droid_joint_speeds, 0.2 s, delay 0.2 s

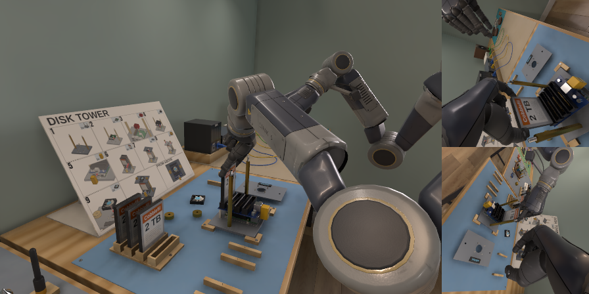R joints 44 37 -34 113 53 -99 -61, 482 -210 206, 45 -14 -88, 30 95 0, 16, tips 16 25 124, 15 69 125, 6 43 74, -10 40 66, -22 39 59. L joints 21 53 -57 83 58 -67 -58, 571 -3 139, 47 0 -89, 1 100 0, 42, tips 15 -8 124, 17 -86 125, 6 -45 62, -10 -43 56, -22 -42 51. Torso joints 586. Base. Camera 339 552 362, 41 -87 -27, -90 -43 2

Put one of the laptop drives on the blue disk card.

[-0.01, 0.01, 0.00, -0.02, 0.00, 0.01, 0.00, 0.84, 0.000, 0.000, 0.000, 0.000, 0.000, 0.000, 0.000, 0.000, 0.000, 0.000, 0.000, 0.000, 0.000, 0.000, 0.000, -0.01, 0.00, 0.00, -0.04, 0.01, 0.02, -0.02, 0.71, 0.000, 0.000, 0.000, 0.000, 0.000, 0.000, 0.000, 0.000, 0.000, 0.000, 0.000, 0.000, 0.000, 0.000, 0.000, -0.001, 0.000, 0.000, 0.00]
